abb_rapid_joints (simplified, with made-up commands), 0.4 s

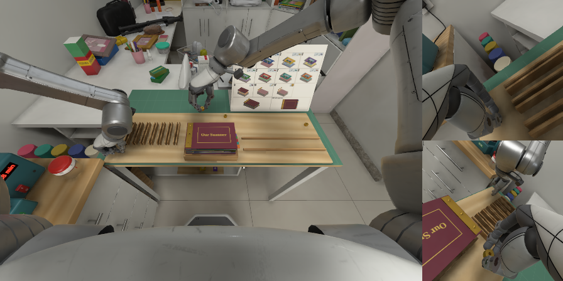R joints 110 40 -122 91 -12 38 94, 566 34 147, 0 -1 -100, -26 97 -1, 9, tips 17 39 134, 26 64 135, 7 63 135, -11 46 60. L joints 98 70 -124 122 -108 83 -18, 431 385 23, 0 0 -100, 0 -100 0, 0, tips 18 -43 132, 18 -59 133, 7 -47 79, -11 -44 69. Torso joints 617. Base. Head 0 55. Camera 127 0 537, 57 0 -82, 0 -100 0
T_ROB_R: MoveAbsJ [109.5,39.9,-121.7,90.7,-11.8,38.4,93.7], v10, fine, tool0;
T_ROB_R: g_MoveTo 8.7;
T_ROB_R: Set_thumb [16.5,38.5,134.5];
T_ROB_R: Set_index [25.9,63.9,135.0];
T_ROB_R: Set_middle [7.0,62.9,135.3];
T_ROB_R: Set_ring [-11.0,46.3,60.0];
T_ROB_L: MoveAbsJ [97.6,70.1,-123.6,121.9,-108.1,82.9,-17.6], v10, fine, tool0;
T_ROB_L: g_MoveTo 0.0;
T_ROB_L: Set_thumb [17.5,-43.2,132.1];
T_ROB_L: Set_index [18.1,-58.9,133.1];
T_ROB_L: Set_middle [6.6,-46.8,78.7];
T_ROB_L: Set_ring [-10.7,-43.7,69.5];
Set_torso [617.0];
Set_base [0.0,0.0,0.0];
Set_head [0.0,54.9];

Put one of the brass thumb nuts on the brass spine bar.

T_ROB_R: MoveAbsJ [110.8,35.8,-120.3,96.3,-12.3,32.0,97.1], v200, fine, tool0;
T_ROB_R: g_MoveTo 0.0;
T_ROB_R: Set_thumb [17.2,49.0,130.8];
T_ROB_R: Set_index [24.7,58.7,133.2];
T_ROB_R: Set_middle [6.7,57.8,132.8];
T_ROB_R: Set_ring [-10.9,45.7,60.3];
T_ROB_L: MoveAbsJ [97.1,69.7,-123.8,121.4,-108.4,82.5,-17.7], v10, fine, tool0;
T_ROB_L: g_MoveTo 2.9;
T_ROB_L: Set_thumb [16.7,-36.6,134.1];
T_ROB_L: Set_index [17.0,-65.6,135.2];
T_ROB_L: Set_middle [6.6,-46.8,77.7];
T_ROB_L: Set_ring [-10.7,-43.7,69.2];
